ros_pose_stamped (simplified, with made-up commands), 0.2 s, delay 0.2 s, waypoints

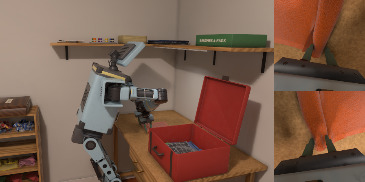R 381 24 28, 20 -1 -98, 98 -1 20, 37. L 383 204 26, 19 0 -98, -98 0 -19, 39. Base. Camera -250 -1782 767, 27 94 -21, 96 -27 2
right_pose: {position: {x: 0.3814, y: 0.0237, z: 0.0280}, orientation: {x: 0.709, y: 0.698, z: 0.069, w: 0.076}}
right_gripper: {position: 0.0371}
left_pose: {position: {x: 0.3825, y: 0.2041, z: 0.0261}, orientation: {x: -0.704, y: 0.704, z: -0.068, w: 0.068}}
left_gripper: {position: 0.0393}
base: {forward: 0.0000, left: 0.0000, turn_left: 0.000}

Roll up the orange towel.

right_pose: {position: {x: 0.3877, y: 0.0239, z: 0.0280}, orientation: {x: 0.713, y: 0.701, z: -0.007, w: -0.004}}
right_gripper: {position: 0.0356}
left_pose: {position: {x: 0.3908, y: 0.2039, z: 0.0261}, orientation: {x: -0.708, y: 0.706, z: 0.009, w: -0.010}}
base: {forward: 0.0002, left: 0.0000, turn_left: 0.000}
